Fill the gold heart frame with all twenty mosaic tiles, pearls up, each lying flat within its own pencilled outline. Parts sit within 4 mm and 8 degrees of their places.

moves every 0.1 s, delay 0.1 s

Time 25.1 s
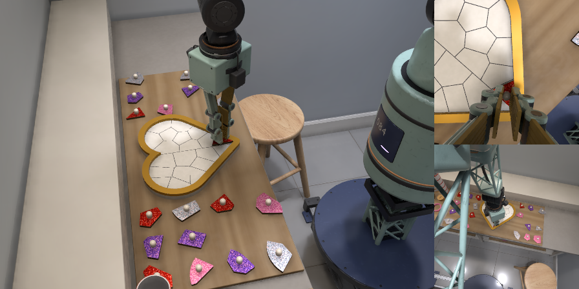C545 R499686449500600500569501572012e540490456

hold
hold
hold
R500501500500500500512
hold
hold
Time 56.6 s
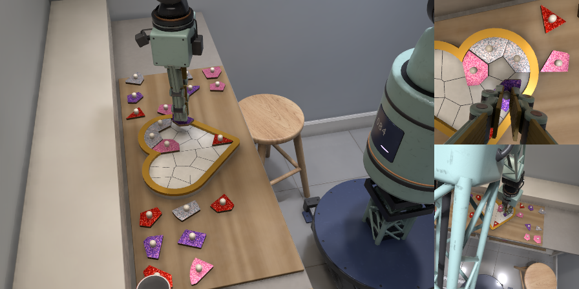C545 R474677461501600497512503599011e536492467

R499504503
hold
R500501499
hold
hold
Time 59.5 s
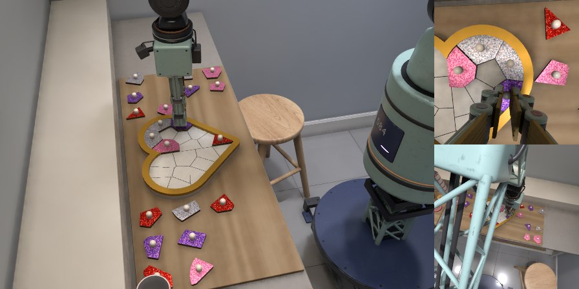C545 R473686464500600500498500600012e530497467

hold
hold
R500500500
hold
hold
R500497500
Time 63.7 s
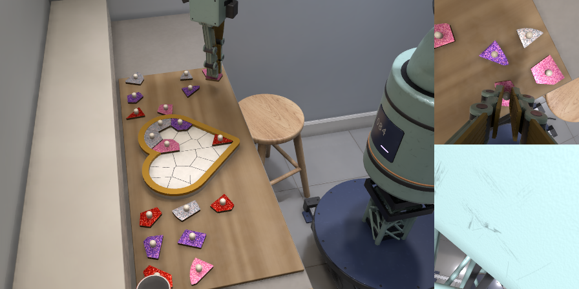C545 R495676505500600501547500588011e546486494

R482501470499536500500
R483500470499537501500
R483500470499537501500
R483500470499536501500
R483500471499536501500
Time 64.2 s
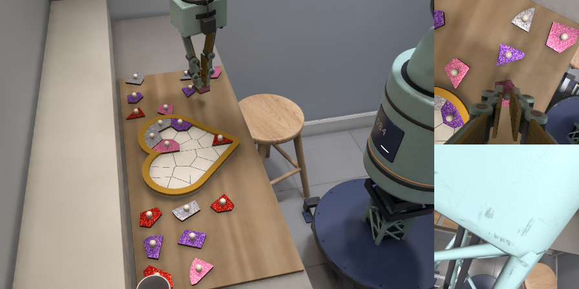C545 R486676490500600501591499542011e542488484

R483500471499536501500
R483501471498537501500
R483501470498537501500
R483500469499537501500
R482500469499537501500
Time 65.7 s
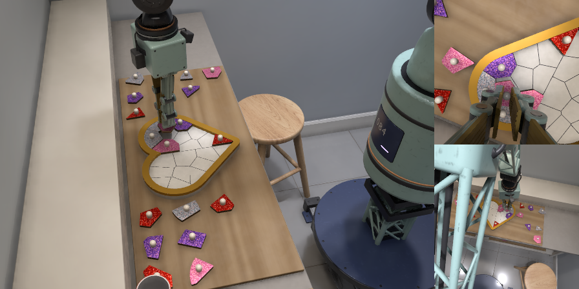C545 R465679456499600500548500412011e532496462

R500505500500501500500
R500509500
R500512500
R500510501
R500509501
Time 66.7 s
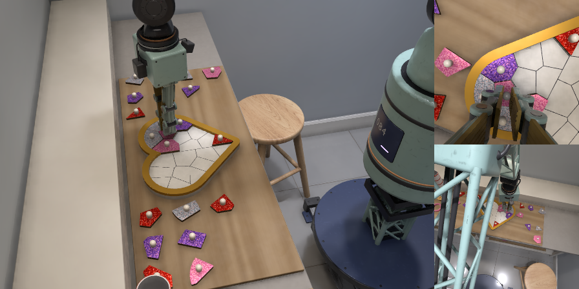C545 R465685456499600500547501412011e527500462

hold
hold
R500501500500500500512
hold
hold
hold
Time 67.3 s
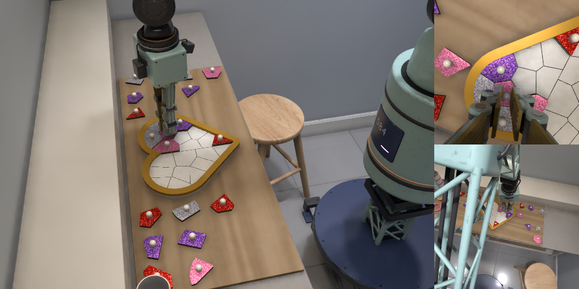C545 R465686456499600500547500412019e527500462

R500498500
R500494500
R500490500
R499486501
R497485504500501500500
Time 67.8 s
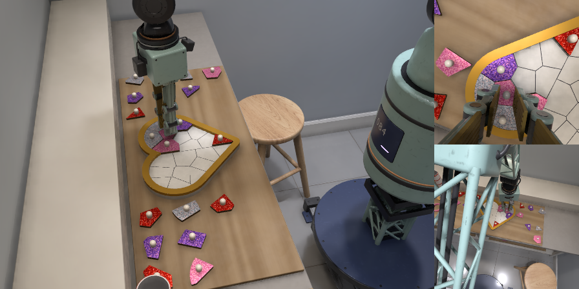C545 R465684456499600500547501412024e529499462

R491487514500503500500
R483491525500505499500
R473496538500507499500
R466499548500509499500
R462501555500510500500
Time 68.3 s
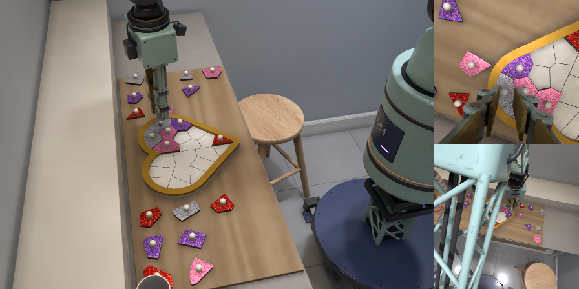C545 R459678465499600500541500409024e529498468

R461501556500510500500
R464503552501509501500
R469508545501508501500
R478513532502506501500
R486516520502504502500
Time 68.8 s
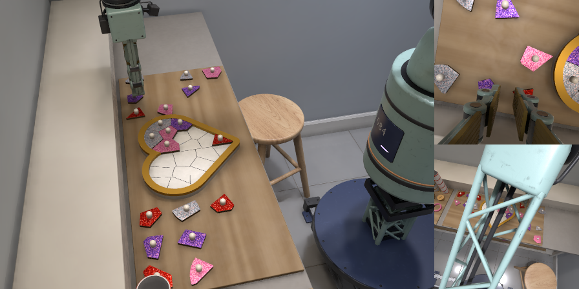C545 R441679492502600498526498403024e520508485

R494518508
R499517503
R500515500
R501510499
R500505499
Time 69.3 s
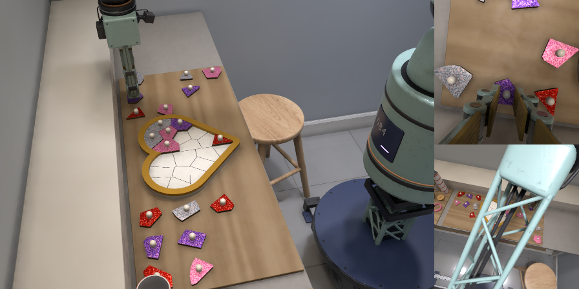C545 R437688498501600499522499403024e515514488

hold
hold
R500499500500500500476
hold
hold
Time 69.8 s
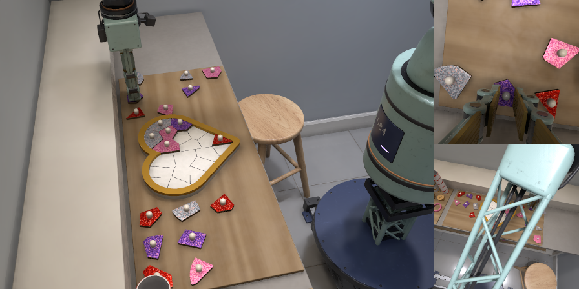C545 R438689497500600500523500403023e514515488

hold
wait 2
R500499500
R500492500
R500483500
R501476500500499500500
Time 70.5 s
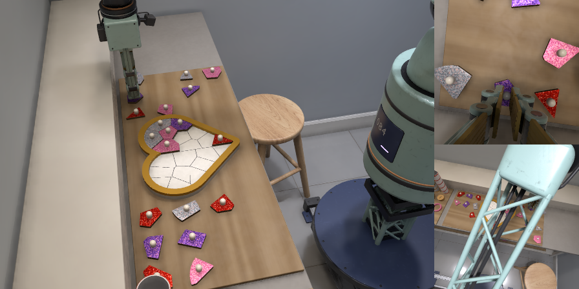C545 R437688497500600500523500403012e515514488

R502475498500496499500
R505479494500487499500
R509484489500477499500
R513493484500466500500
R517497480500458500500
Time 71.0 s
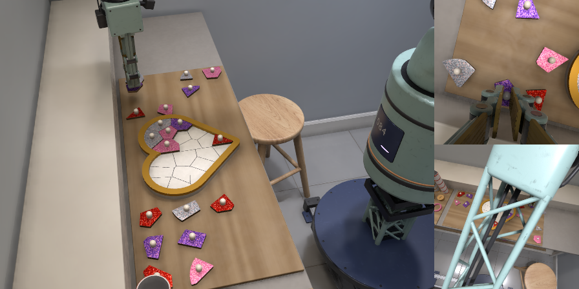C545 R440677495500600500539500408012e521507486

R519501478500455499500
R519500478500454499500
R518499478499454499500
R519500478499454499500
R519500479500454499500
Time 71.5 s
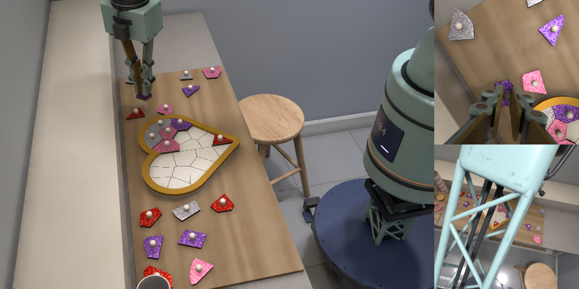C545 R448676484499600501593501464012e526502479

R519500479500453499500
R519499478500453499500
R519501478499454498500
R518500478499454499500
R518500479499454499500
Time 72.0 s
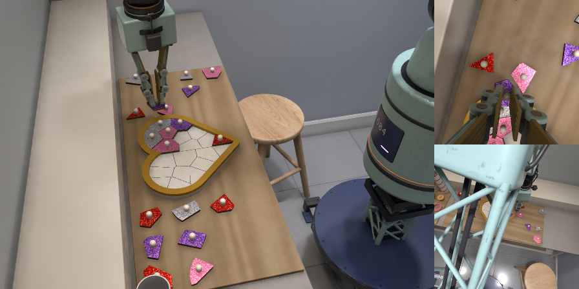C545 R458676473499600501589500545012e530497472

R519499479500454499500
R519500478500454499500
R518501478500454499500
R518502478499454499500
R518502479499456499500
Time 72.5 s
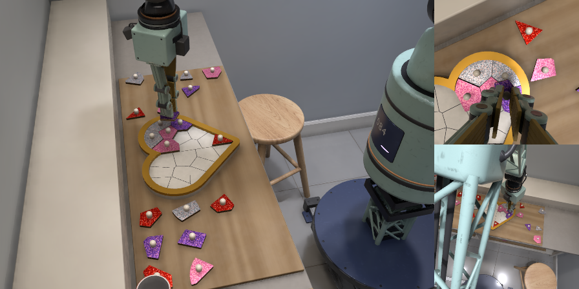C545 R467676462499600501527499596012e534494465

R517503481499459499500
R513504485499467499500
R509506491500479499500
R504505495499490499500
R501504498
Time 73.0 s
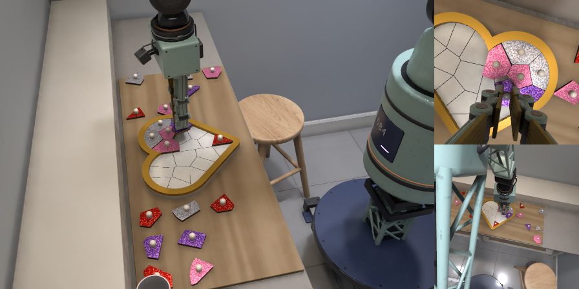C545 R475678453500600501464499593012e536493460

R500502500
R500501500500500500500
hold
hold
hold
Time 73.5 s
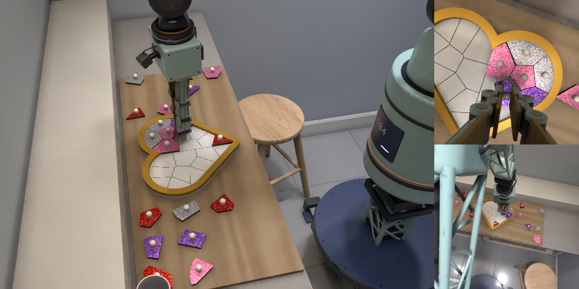C545 R475679452501600500461500592012e535494460

R499505501500500501500
R499511501
R499514501
R500512500
R499509500
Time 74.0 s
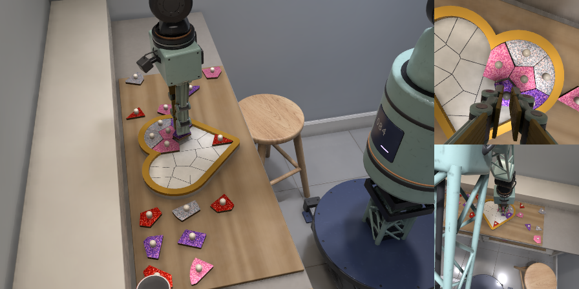C545 R475683453500600500461500592012e533496460

R499506500
R499503500
hold
R500501500
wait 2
R500501500500500500512
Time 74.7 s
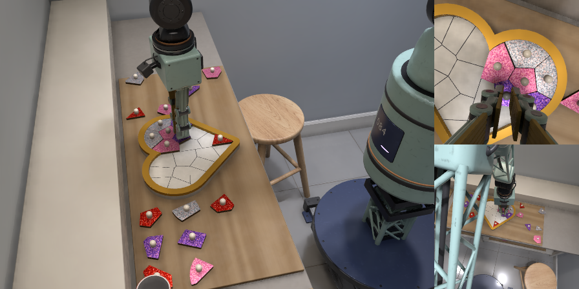C545 R474686453500600500461500592012e531497459

hold
hold
hold
hold
hold
R500497500
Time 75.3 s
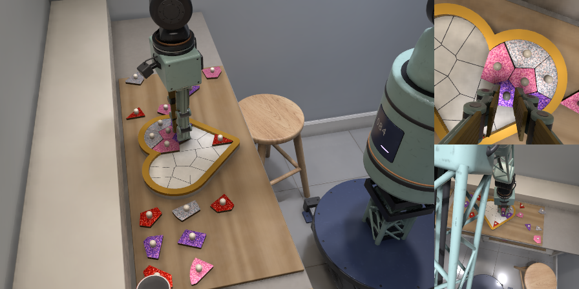C545 R474686453500600500461500592024e530498459

R500492500
R501487499
R501484498
R504485492500499500500
R509489482
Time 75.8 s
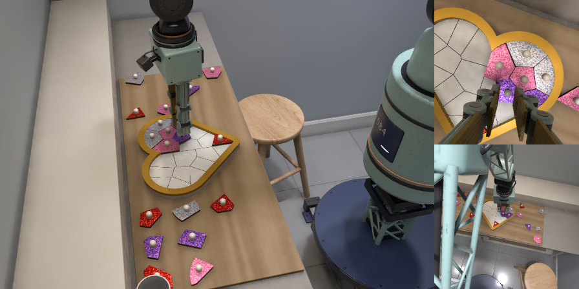C545 R475680452499600500461500592024e534495460

R516493468500499499500
R522497456500498499500
R526500448500497499500
R528500444500497500500
R528500443
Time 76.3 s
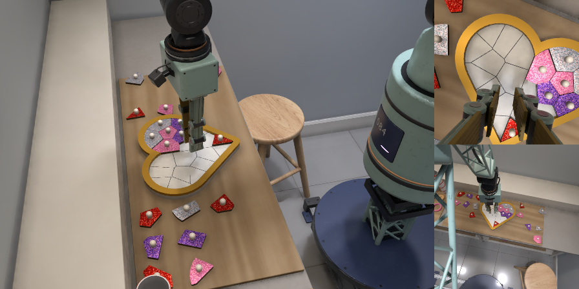C545 R484678432500600501458499591024e540491448

R528500442499498499500
R527502446498497499500
R525505451
R520509462498498499500
R513514474
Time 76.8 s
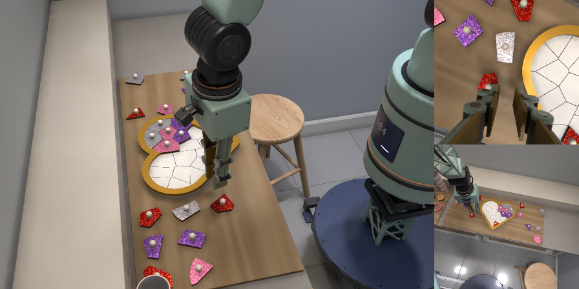C545 R497679405499600502455498589024e548490429

R507517486
R502518495
R500516499
R500512501
R500507500
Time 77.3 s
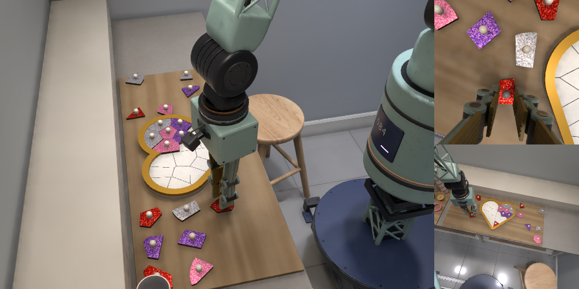C545 R500687400500600501454499589024e545495422

R500503500
hold
hold
hold
R500500500500500500476
hold
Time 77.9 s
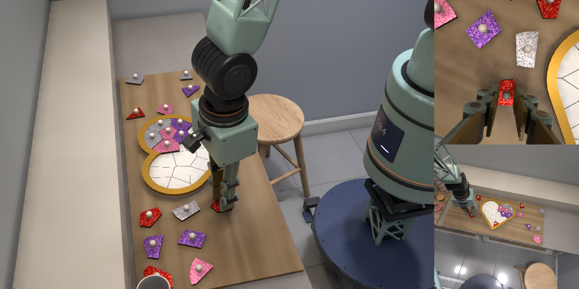C545 R500689400500600500454500589024e543496422

hold
hold
hold
hold
R500496500
R500488500
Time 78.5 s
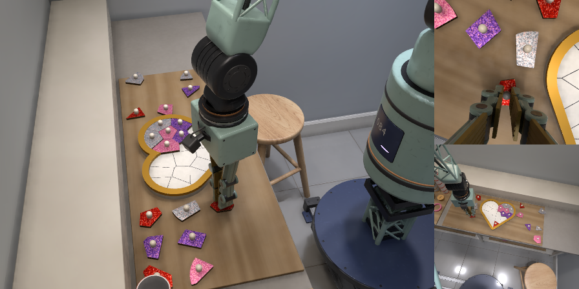C545 R500689400500600500454500589012e543496422

R500479501
R499475502500501499500
R497476509500507499500
R494482521500515499500
R489489536500524500500
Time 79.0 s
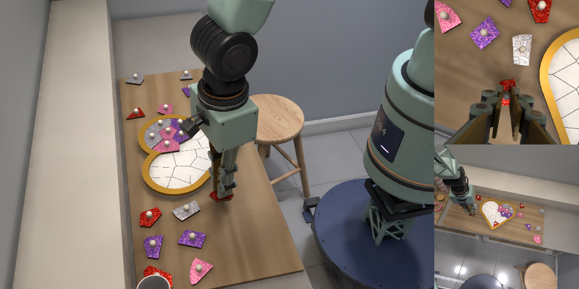C545 R500679401500600500457500590012e549490426

R485496550500533500500
R482499560500540500500
R481501564501543500500
R481501565502544500500
R481502564503544500500
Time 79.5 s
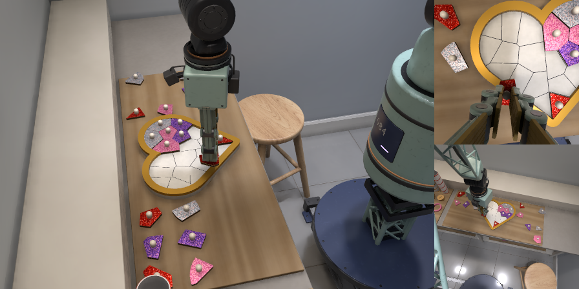C545 R492676426500600498515502599012e546488444

R483503559503541500500
R485504551503535500500
R489505537503525500500
R494505522503514500500
R497505509502506501500
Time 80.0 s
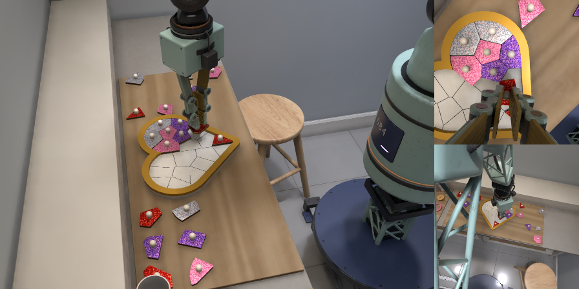C545 R484677454501600498573501568012e540489462

R499504502502502501500
R500502500
hold
hold
R500506499
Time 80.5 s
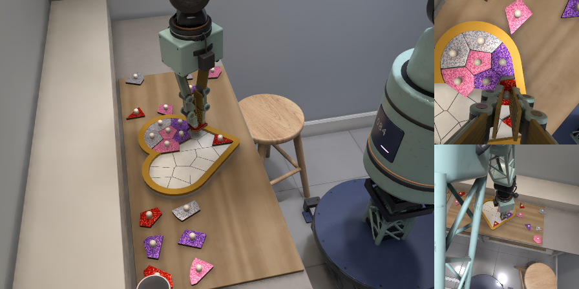C545 R484679457500600500577500564012e539490462

R500511499
R500514499
R500512500
R500509501
R499506502
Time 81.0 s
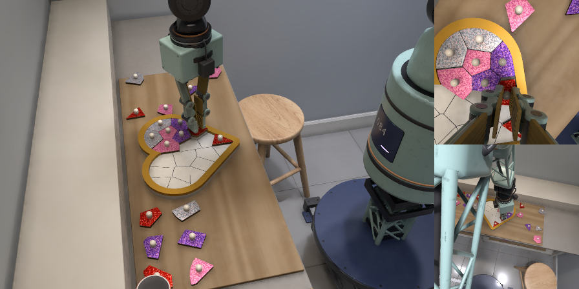C545 R484684456500600500577500564012e535493462

R499503502
hold
hold
R500501500
hold
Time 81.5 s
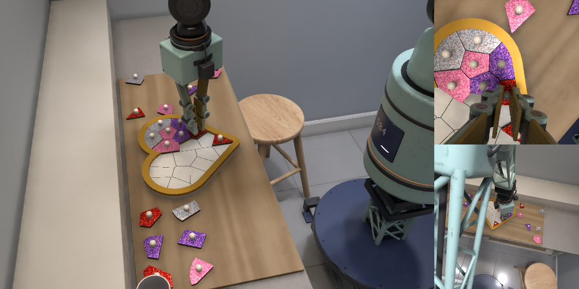C545 R484686457500600500577500564012e534494462

hold
hold
R500501500500500500512
hold
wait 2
R500499500
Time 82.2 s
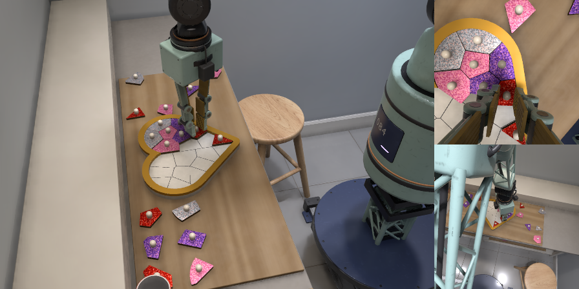C545 R484686457500600500577500564024e534495462

R500494500
R500489500
R500485499500499500500
R498485496500498500500
R495487486500494500500
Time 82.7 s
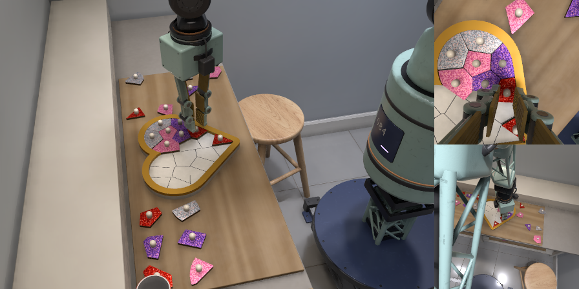C545 R483681457500600500576500565024e537492462

R491491475500489500500
R487496460500483499500
R484499450500478499500
R481501444500475500500
R480501442499475501500
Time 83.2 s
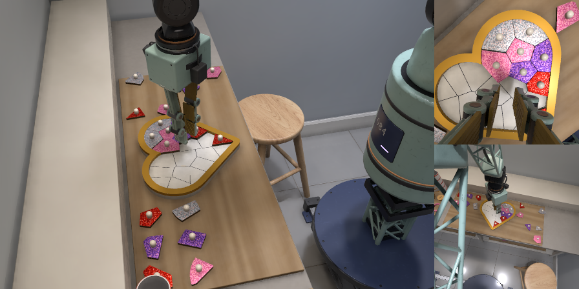C545 R477678439501600501556499583024e538492453

R480500441499474501500
R480500441498474500500
R480500441498474500500
R480501443498475501500
R482504447498477501500
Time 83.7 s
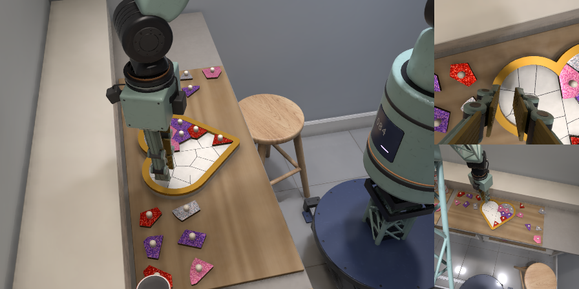C545 R467678409501600502513498599024e534499435

R484507454498480501500
R488513467498486501500
R493516480498491501500
R496518492
R499517498
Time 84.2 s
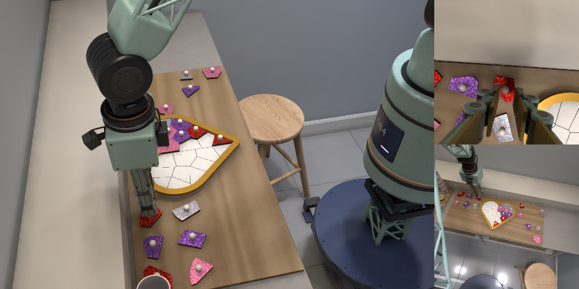C545 R460683391501600502485498599024e530508422

R500514501
R500510501
R500505500
hold
hold
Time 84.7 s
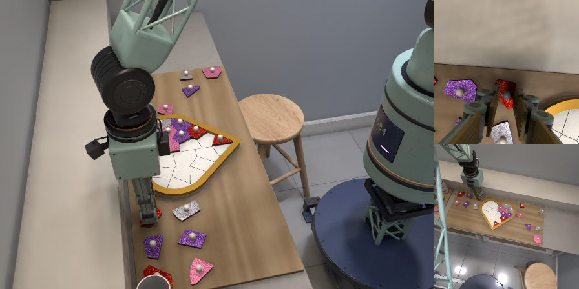C545 R460689391500600500486500599024e527512421

R500499500
hold
hold
R500500500500500500476
hold
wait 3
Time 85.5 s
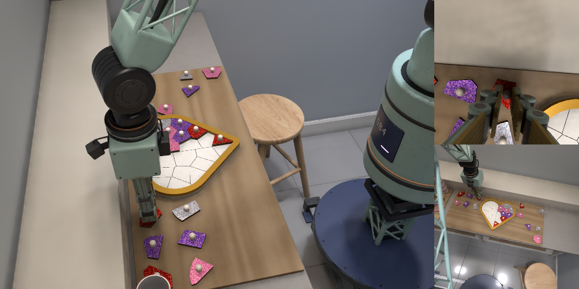C545 R460689391500600500486500599012e527512421

hold
R500496500
R500488500
R500479501
R501474502
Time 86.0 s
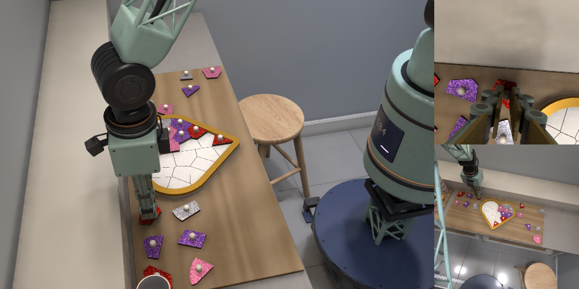C545 R460686391500600500486500599011e528510422

R504476508500498500500
R509481517500496499500
R515489530500494499500
R521496543500493499500
R525499551500491499500
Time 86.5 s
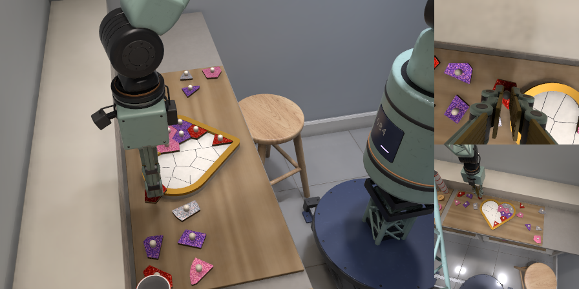C545 R465676400499600500479500598011e534502428

R527500554501490499500
R527500554501490499500
R527500555502490499500
R527500555502490499500
R527501554502490498500
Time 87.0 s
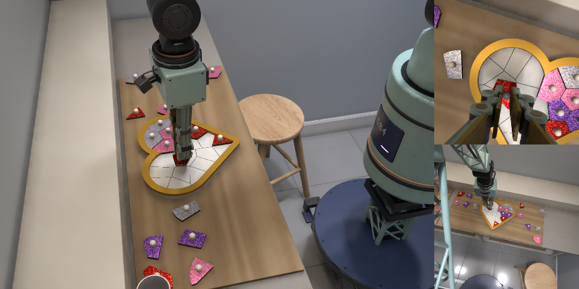C545 R479676428499600498462501593011e540492444

R526503550502491498500
R522504543502493498500
R516505531502495499500
R509506518502496499500
R503505508
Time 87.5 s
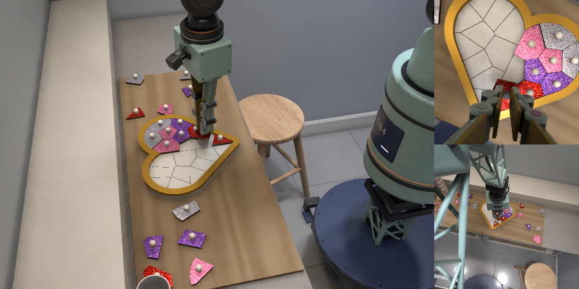C545 R490678449499600498450501587011e543488458

R500504502
R500502500
R500501499501500500500
hold
hold
